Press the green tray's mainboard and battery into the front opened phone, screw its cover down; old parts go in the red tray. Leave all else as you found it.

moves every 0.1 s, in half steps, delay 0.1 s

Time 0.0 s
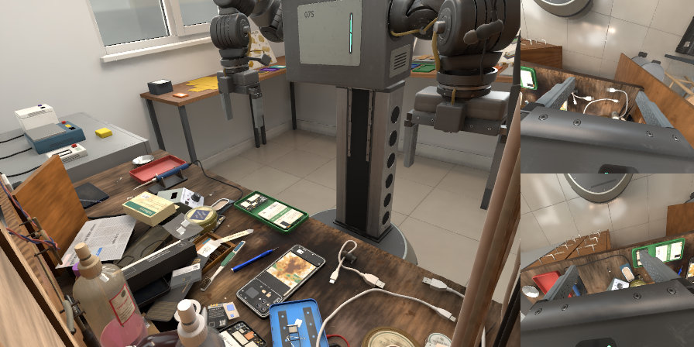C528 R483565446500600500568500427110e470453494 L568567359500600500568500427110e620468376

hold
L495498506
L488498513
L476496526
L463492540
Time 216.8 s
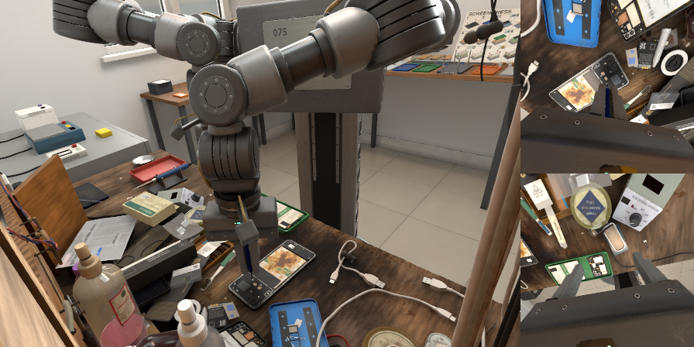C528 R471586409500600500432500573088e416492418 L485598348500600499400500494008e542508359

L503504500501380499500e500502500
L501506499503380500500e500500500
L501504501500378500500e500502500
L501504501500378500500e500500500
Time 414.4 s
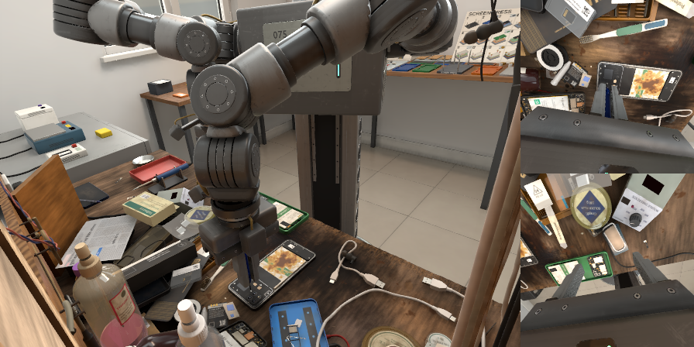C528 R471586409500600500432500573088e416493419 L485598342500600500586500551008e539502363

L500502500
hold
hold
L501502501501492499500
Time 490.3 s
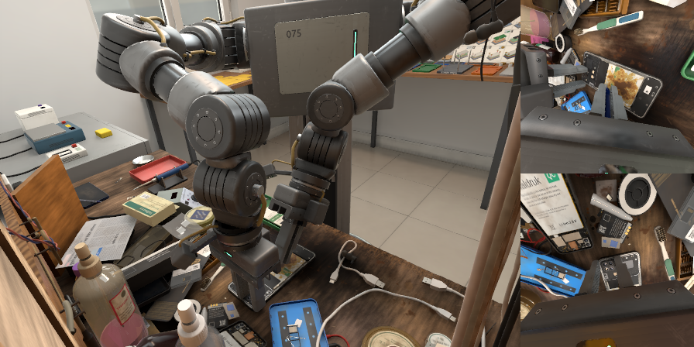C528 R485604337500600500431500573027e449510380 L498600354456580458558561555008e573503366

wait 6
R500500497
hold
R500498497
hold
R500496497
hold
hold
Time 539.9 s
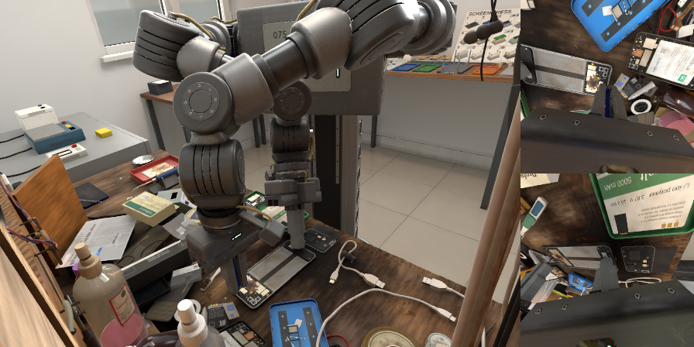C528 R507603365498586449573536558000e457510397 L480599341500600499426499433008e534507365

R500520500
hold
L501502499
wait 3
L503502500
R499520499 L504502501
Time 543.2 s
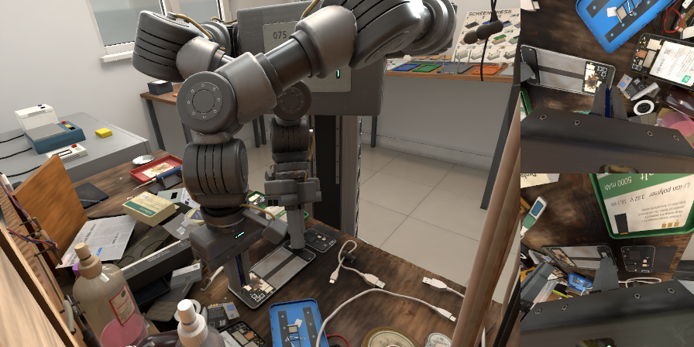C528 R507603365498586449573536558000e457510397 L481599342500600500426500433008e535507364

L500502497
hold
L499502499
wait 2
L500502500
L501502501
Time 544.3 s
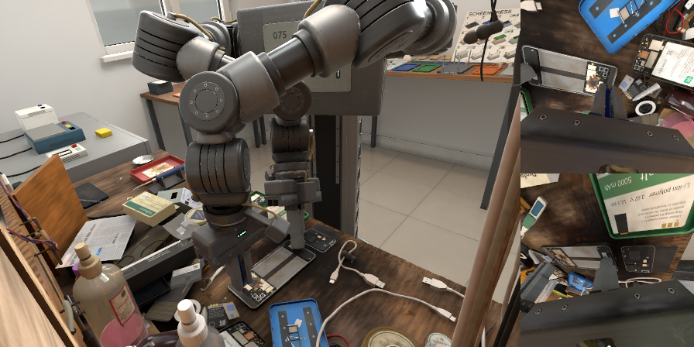C528 R507603365498586449573536558000e457510397 L482599342500600500426500433008e536506363

L504500504
L503500503
hold
hold
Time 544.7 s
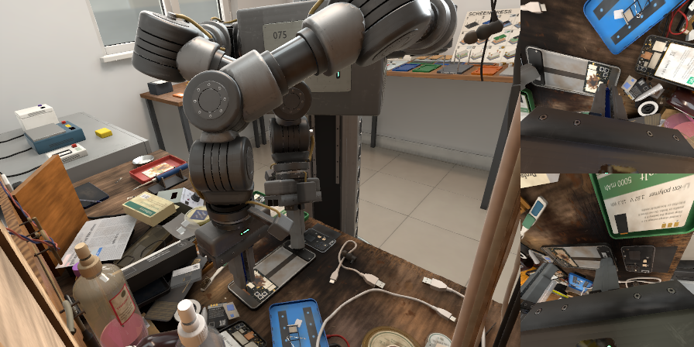C528 R507603365498586449573536558000e457510397 L483599343500600500426500433008e538506362

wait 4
R500510500 L501494499
L504484498
R500508500 L514474494
R500504500 L529466489
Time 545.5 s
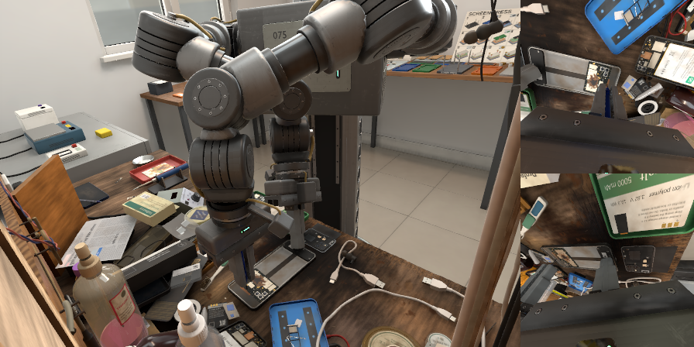C528 R507603365498586449573536558000e457510397 L483598343500600500426500433008e538505362

R500500500 L552460491
R500496500 L572458496
R497490500 L589458506e592450468
R494486497503500500540 L600460519
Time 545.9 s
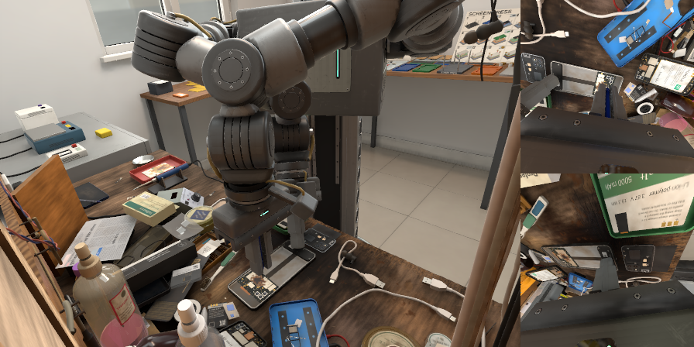C528 R507603365498587450573535558000e457510397 L493590342500600500426499433008e549498357

R482484487511500500540 L606462530
R471486473523502499540 L606464535
R451490455537502499540 L605464537
R438490443548500498500e473486508 L606464538
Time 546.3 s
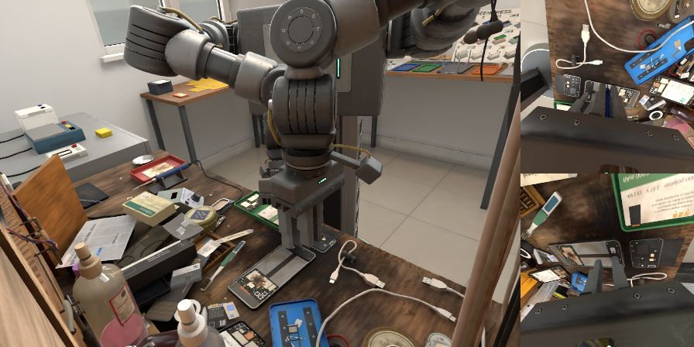C528 R504600362498590457574531560025e453507398 L514582347499600499426499433008e571489352

R432490438551498498500 L608464540
R440490444547500497500 L606466538e602466510
R457496461535500497500 L596468534
R471496473523500499500 L582472529
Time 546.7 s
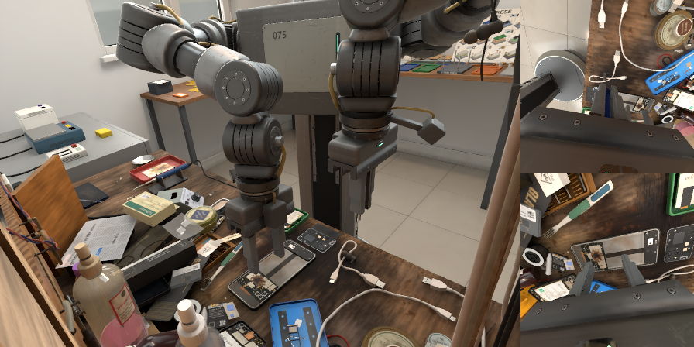C528 R491598351499599490574508567050e452506399 L535575354499600499426499433008e593482352

R485498486 L559480522
R494498495503500500500 L539488514
L517494508
hold
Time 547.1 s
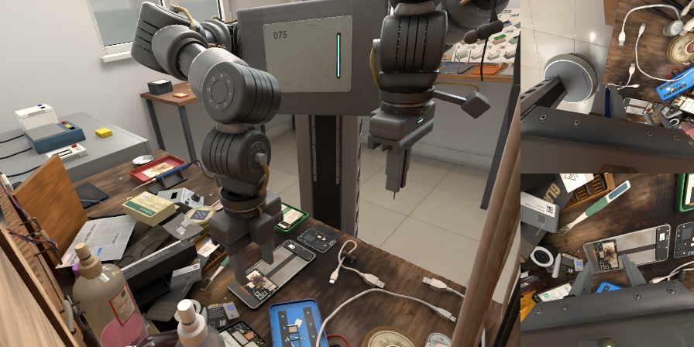C528 R487597347500600500574500567050e458507397 L549570359499600500426499433008e606479355

L500500500
hold
hold
hold
hold
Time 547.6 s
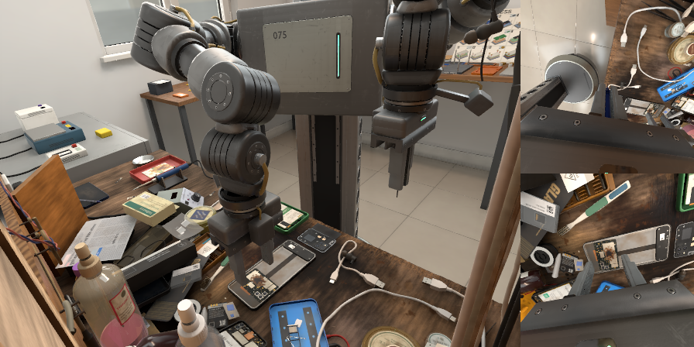C528 R487597347500600500574500567050e458507397 L549570359500600500426500433008e607479355

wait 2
R500508500500504500500
R500516500500506500500
R500524500500506500500
R500528500500506500500
R500528500500506500500
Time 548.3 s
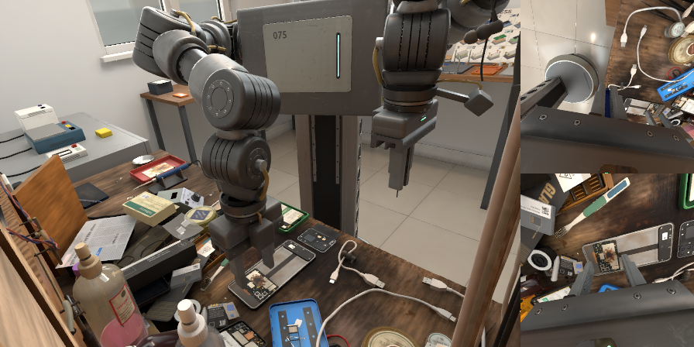C528 R487600347500600500576500565050e458510397 L549570359500600500426500433008e607479355

R501522499
R501514501500502500500
R501508501
hold
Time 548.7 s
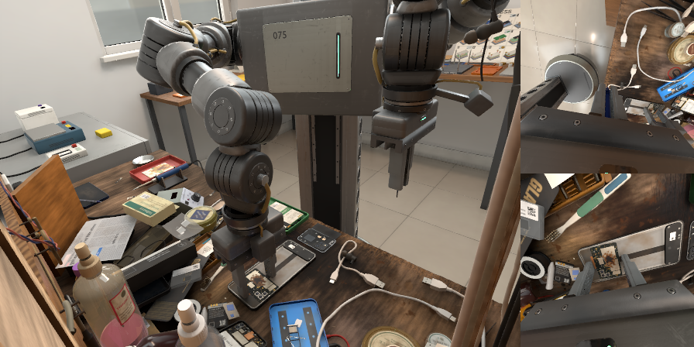C528 R487605347500600500578500563050e459513397 L549570359500600500426500433008e607479355

hold
R500502500500500500494
hold
hold
R499502501500500500494
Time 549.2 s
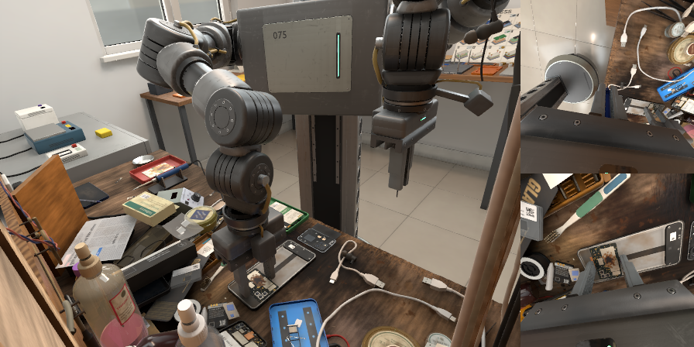C528 R487605347500600500578500563044e459513397 L549570359500600500426500433008e607479355

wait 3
R500502500500500500494
hold
hold
R500500500
R500496500
R500488500
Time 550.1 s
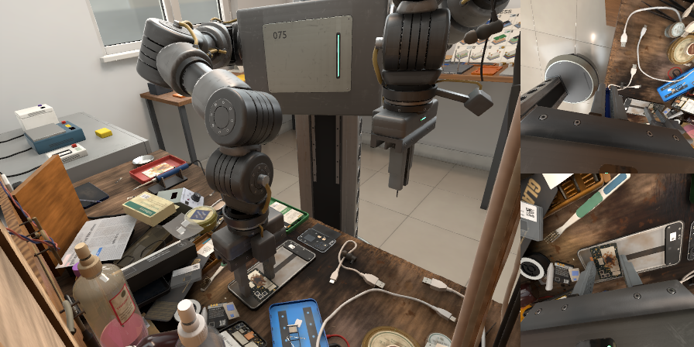C528 R487605347500600500578500563043e459513397 L549570359500600500426500433008e607479355

R500478500
R500472500
R500470500
R499476501
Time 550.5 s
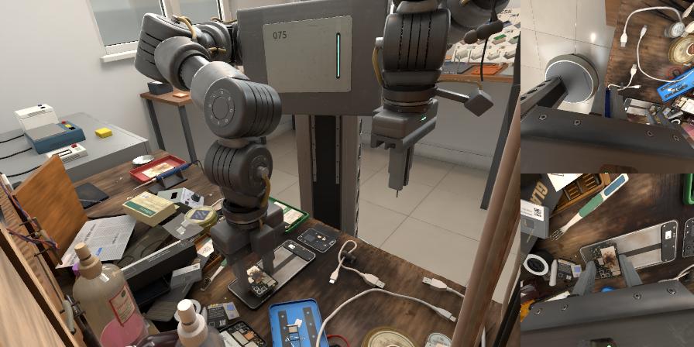C528 R487601347500600500578500563043e458510397 L549570359500600500426500433008e607479355

R499482501
hold
R500496500
hold
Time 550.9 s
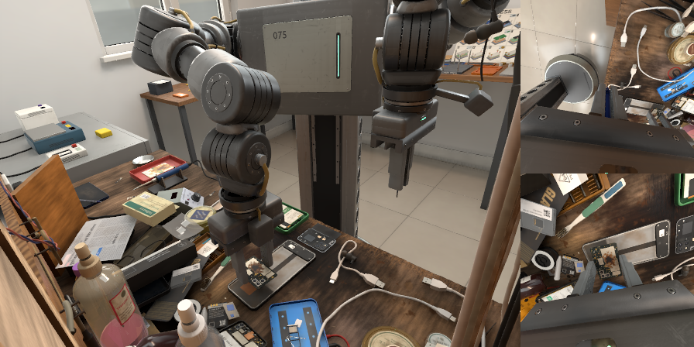C528 R487598347500600500578500563043e458508397 L549570359500600500426500433008e607479355

hold
R500494500
R500486500
R500470500
R500454500
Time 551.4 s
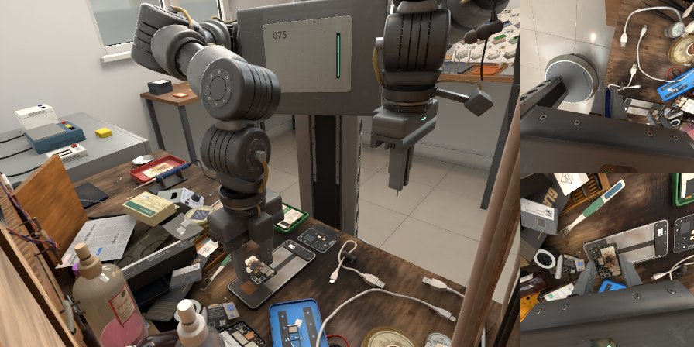C528 R487596347500600500578500563043e458508397 L549570359500600500426500433008e607479355

R500436500e499452510
R499428501e505438513
R499424501e511432515
R501432501
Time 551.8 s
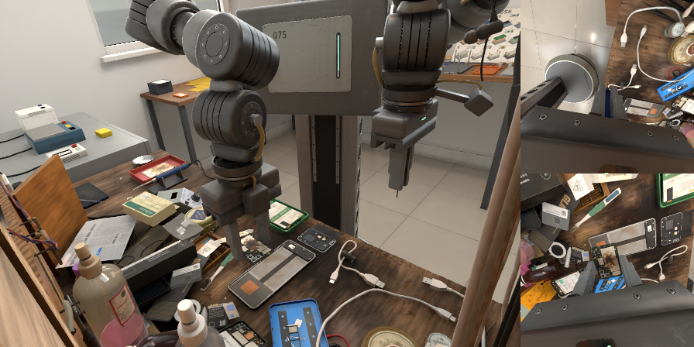C528 R487581347500600500578500563043e459495400 L549570359500600500426500433008e607479355

R500446500
R500464500
R499484501
hold
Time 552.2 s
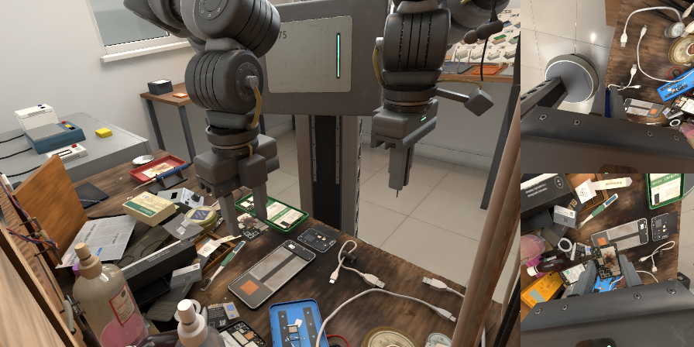C528 R487572347500600500578500563043e460490401 L549570359500600500426500433008e607479355

R500500500
hold
B500500499
B496500491
B488500477
R497498503 L497498503 B480501460
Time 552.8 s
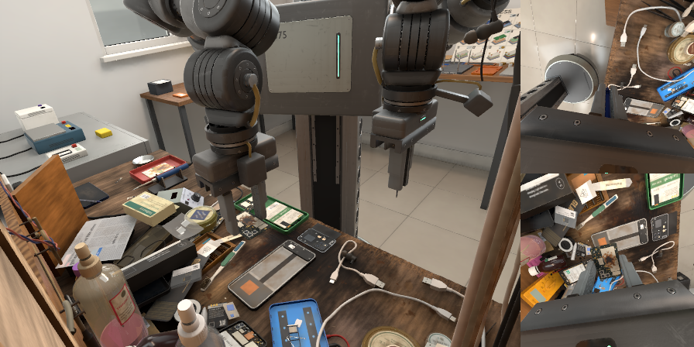C528 R487573347500600500578500562043e460490402 L549570359500600500426500433008e606479355

B473501446
L496496504 B467502435
R497500503 L497498503500502500500 B464502429
B464502428
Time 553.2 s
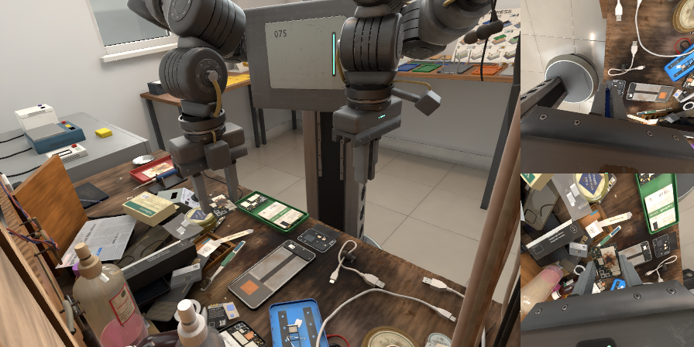C528 R470573369500600500588500548043e452490432 L533570371500600500415500447008e587479357

B466502432
L501500499 B469502439
B474501450
L501500499 B482501466
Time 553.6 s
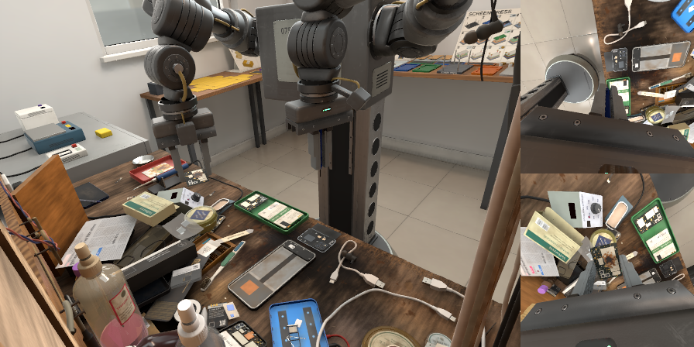C528 R458573394500600500595500532043e451490455 L520570385500600500407500463008e573479360

R503500497 B490500482
R503502494
R503502494 L501502496500498500500
hold
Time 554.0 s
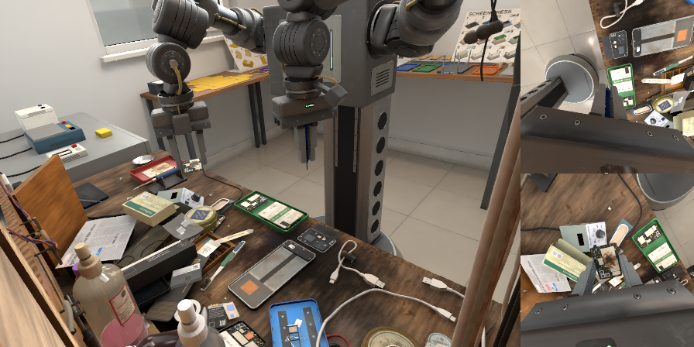C528 R455572404500600500597500526043e452490465 L516570391500600500405500469008e567479363

hold
hold
hold
hold
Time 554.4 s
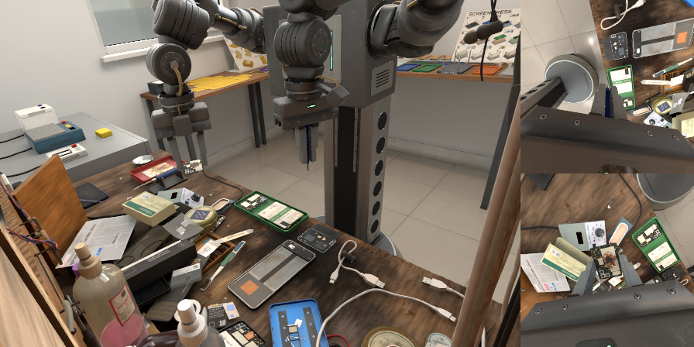C528 R455572404500600500597500526043e452490465 L517570390500600500405500468008e567479363

R499500501
R493502510500498500500
R484504523500496500500
R469510542500490500500
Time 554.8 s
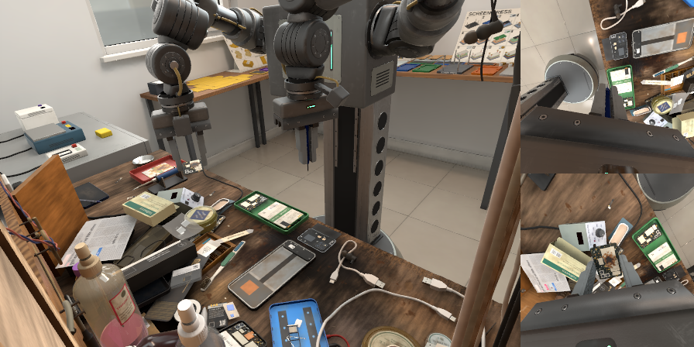C528 R454573405500600500596500527043e449490467 L517570390500600500405500468008e567479363

R457514561500486500500
R445518577500484500500
R438520587501482499500
R436520593501480499500e428494581
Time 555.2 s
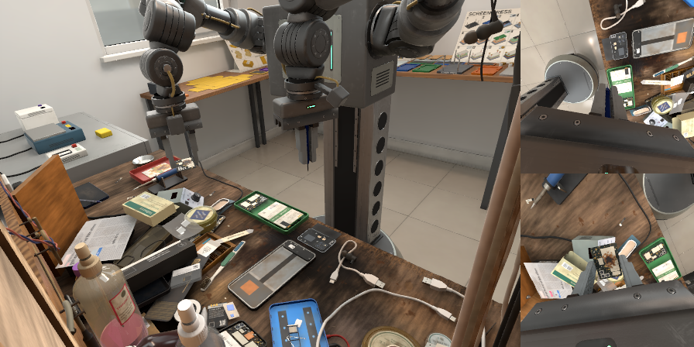C528 R446575416499600500594501534043e439489475 L517570390500600500405500468008e567479363

R434520595500480500500e433494585
R434520595500480500500e438496587
R436522593500480500500
R434522592500480500500
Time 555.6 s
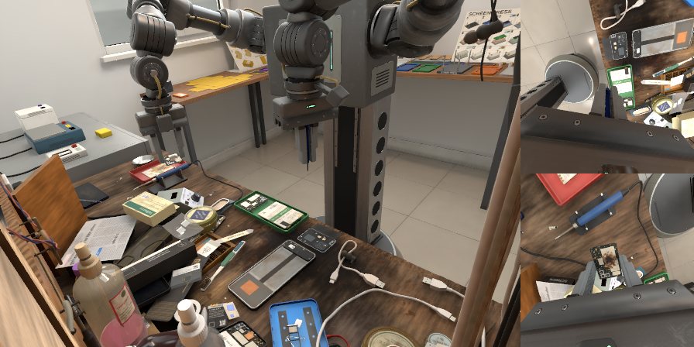C528 R433580435500600500588500548043e424489493 L517570390500600500405500468008e567479363

R434522592501480499500
R434520592503480500500
R437520592501482501500e469504583
R442518583500484500500e476502576
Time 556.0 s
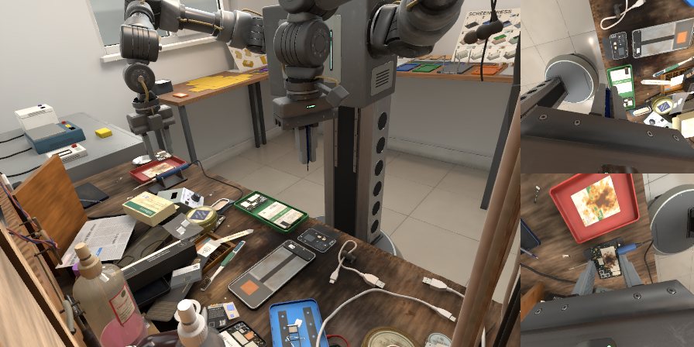C528 R419585454501600500580499560043e415491510 L517570390500600500405500468008e567479363

R451516571500486500500
R464512551500488500500
R476508532501492501500
R488502516e494510516
